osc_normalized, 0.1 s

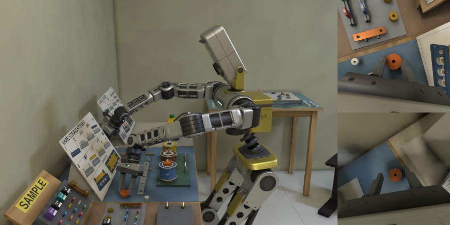R 697 -278 59, 50 -28 -82, -49 -87 0, 59. L 586 251 27, 27 33 -91, 78 -63 0, 41. Base. Camera 555 1540 733, -12 -95 -28, -99 13 -2

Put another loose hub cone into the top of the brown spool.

[0.000, 0.000, 0.000, 0.000, 0.000, 0.000, -0.08, -0.006, -0.006, 0.040, 0.000, 0.000, 0.000, 0.44, 0.000, 0.000, 0.000]
